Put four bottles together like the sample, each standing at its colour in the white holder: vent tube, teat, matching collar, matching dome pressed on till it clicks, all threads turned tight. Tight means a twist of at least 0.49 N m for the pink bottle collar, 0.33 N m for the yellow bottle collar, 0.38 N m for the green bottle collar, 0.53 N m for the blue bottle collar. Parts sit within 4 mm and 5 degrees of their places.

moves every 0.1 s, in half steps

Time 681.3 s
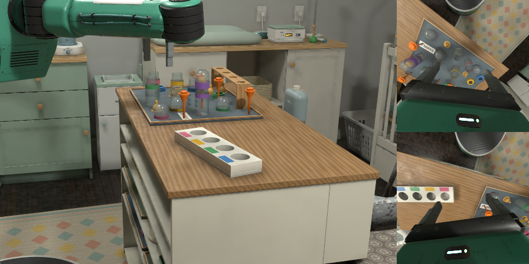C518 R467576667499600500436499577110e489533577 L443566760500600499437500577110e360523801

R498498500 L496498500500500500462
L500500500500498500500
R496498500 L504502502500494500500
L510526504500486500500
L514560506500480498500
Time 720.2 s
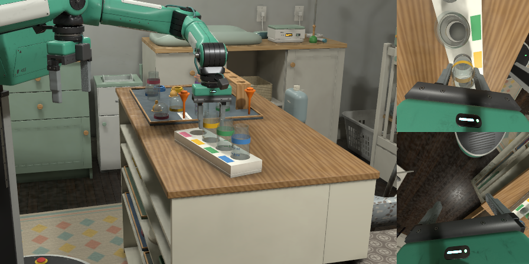C518 R427576555500600501533499594110e361533490 L508619636500600500401500484051e485551726

L498502502500500498521
hold
hold
L500498502
L500486502
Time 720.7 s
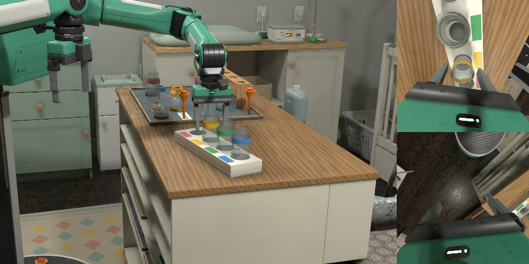C518 R427576555500600501533499594110e361533490 L508620636500600500401500484072e485551726

L498464502
L496438506
L494416516
L484422540500498500500
L472454574500496500500e484474572
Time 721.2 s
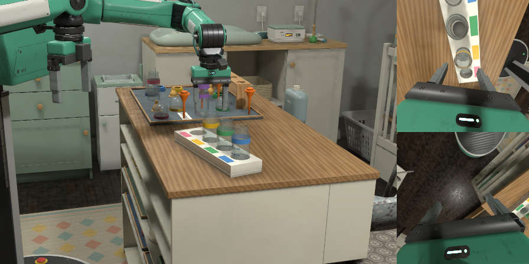C518 R427576555500600501533499594110e361533491 L507604639501600500401501484072e485544731

L464482598e474484590
L462494608500496502500
L460498610500496502500
L460500608500496500500
L458498606
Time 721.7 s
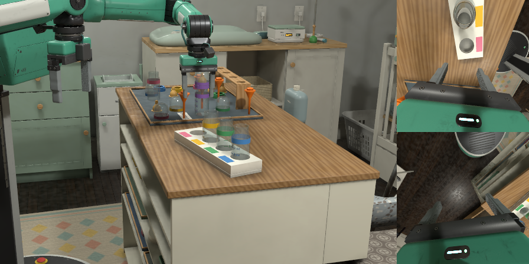C518 R427576556500600501533499594110e361533491 L497602666500600499402500480072e475541757

L458498606502496500500
L460498608
L460500608500496502500
L460498608500496502500
L458498608
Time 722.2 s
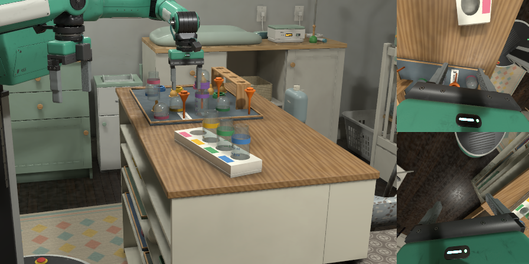C518 R427576556500600501533499594110e361533490 L487602694500600499403500477072e455539782

L458498606502496500500
L458500606
L460498606502496500500
L458498606
L458498606500496502500
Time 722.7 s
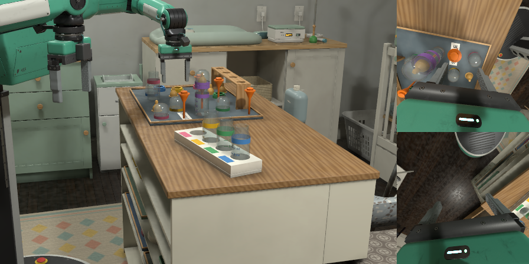C518 R427576556500600501533499594110e361533491 L476602722500600500403500474072e426535800

L458498606500496502500e382484540
L458496608e380488530
L458498606502496500500
L458498606
L458498606500496500500
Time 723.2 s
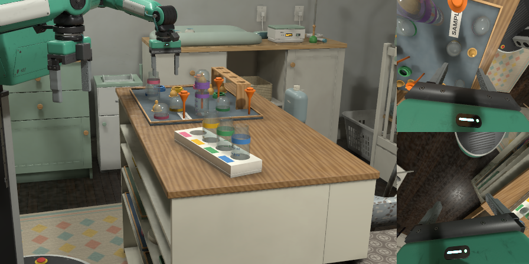C518 R427576556500600501533499594110e361533491 L466602749500600500404500471072e394530807

L458496606500496500500e396486498
L458496606e402490494
L460498602502496502500e414492492
L460498598e428490488
L466498582500496500500e440492488
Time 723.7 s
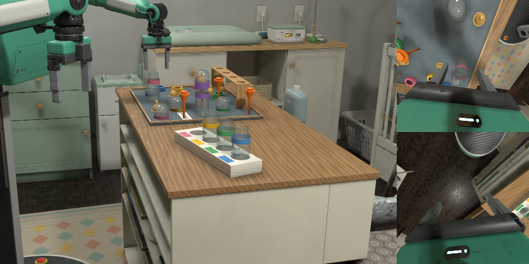C518 R427576556500600501533499594110e361533491 L456602776500600500405500468072e369527805

L476496560500498500500e458494492
L486498536
hold
hold
hold
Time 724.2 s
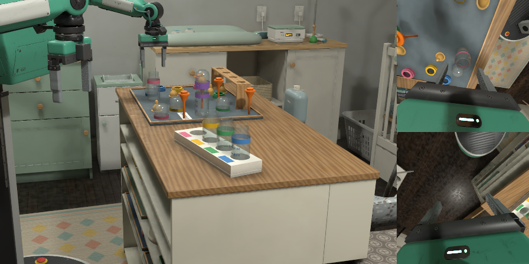C518 R427576556500600501533499594110e361532491 L453602785500600500405500467072e364526804

hold
L496498500
hold
L496498498
hold
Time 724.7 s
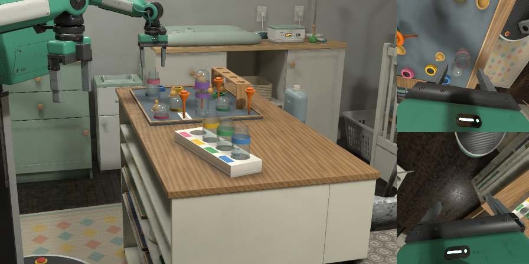C518 R427576556500600501533499594110e361532491 L452602785500600500406500467072e364526804

hold
hold
L500516498
L500534498
L500552500
L500560500e516510506
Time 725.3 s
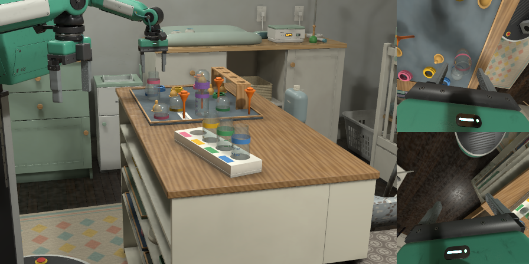C518 R427576556500600501533499594110e361532491 L453608785500600500406500467072e366526804

L498554500
L498540498
L498528498
L498522500
L498512500
